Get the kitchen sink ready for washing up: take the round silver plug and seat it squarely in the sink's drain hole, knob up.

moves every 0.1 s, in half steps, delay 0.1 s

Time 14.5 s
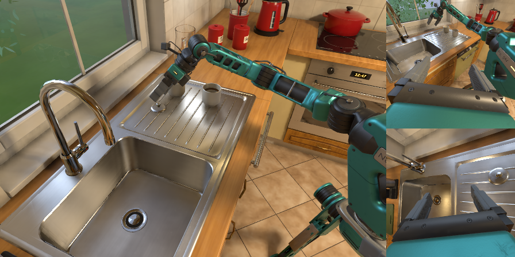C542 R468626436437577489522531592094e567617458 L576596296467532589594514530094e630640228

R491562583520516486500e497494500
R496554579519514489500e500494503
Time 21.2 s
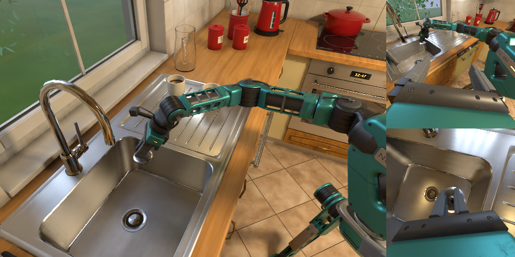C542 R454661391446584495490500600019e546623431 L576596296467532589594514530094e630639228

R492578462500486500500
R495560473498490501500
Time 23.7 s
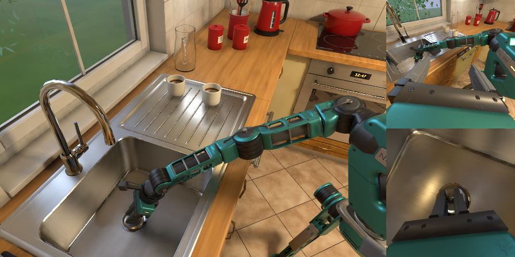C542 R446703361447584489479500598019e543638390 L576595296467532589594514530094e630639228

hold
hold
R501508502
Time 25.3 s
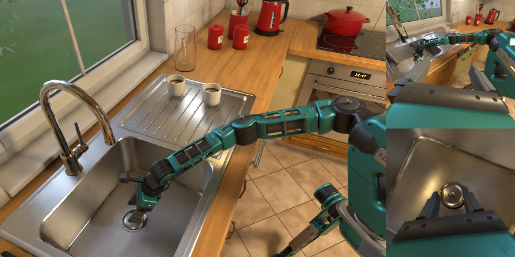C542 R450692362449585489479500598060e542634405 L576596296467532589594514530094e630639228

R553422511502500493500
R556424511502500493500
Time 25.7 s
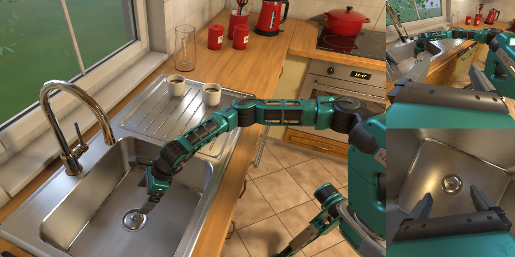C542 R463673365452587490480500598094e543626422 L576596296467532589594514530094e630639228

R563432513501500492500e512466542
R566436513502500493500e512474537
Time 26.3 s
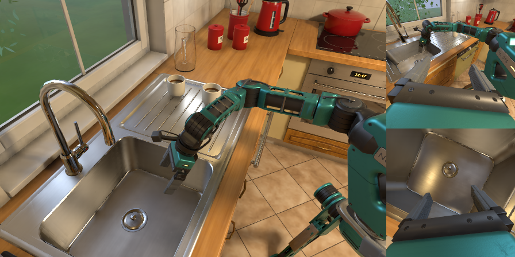C542 R482654369457590491480500598094e547618433 L576596296467532589594514530094e630639228

R513488503
hold
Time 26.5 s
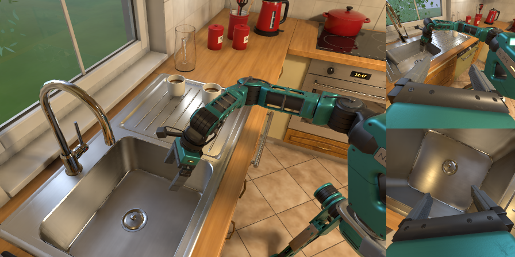C542 R484652369458590491480500598094e547618434 L576596296467532589594514530094e630639228

hold
hold
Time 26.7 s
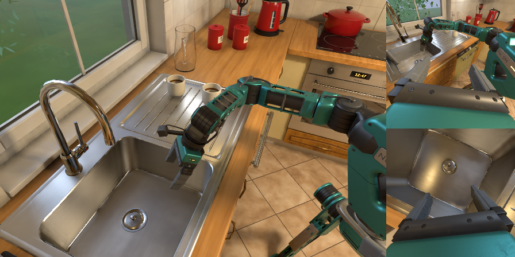C542 R484652370458590492480500598094e547618434 L576596296467532589594514530094e630639228

hold
hold
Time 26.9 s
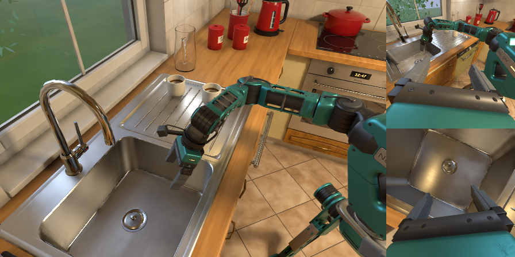C542 R484652370458590491480500598094e547618434 L576596296467532589594514530094e630639228

hold
hold
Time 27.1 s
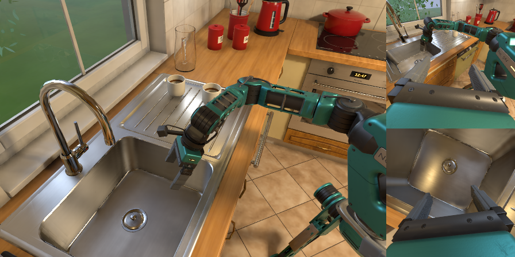C542 R484652370458590491480500598094e547618434 L576596296467532589594514530094e630639228

hold
hold
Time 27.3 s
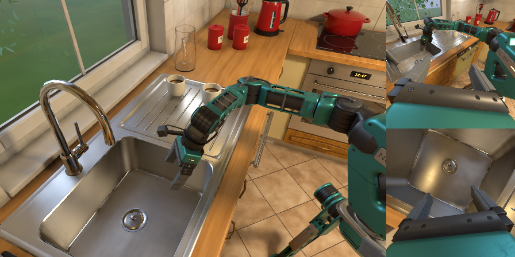C542 R484652370458590491480500598094e547618434 L576596296467532589594514530094e630639228

done
